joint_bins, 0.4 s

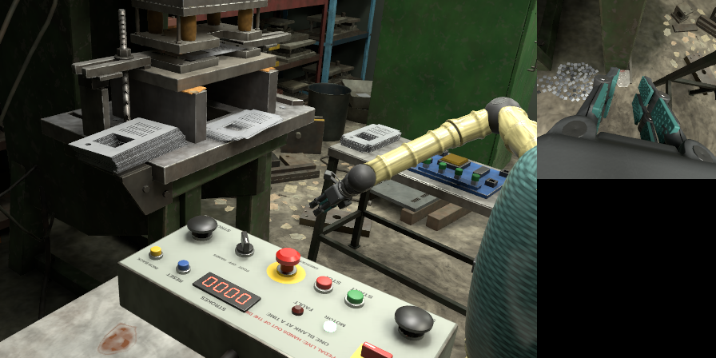R joints 99 65 57 114 35 57 91, 778 -414 517, 65 -19 -73, -28 -96 0, 32. Torso joints 320. Base. Camera 71 1078 1371, 48 -77 -42, -83 -55 6

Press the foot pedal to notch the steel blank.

104 108 124 89 112 102 144 0 128 128 128 128
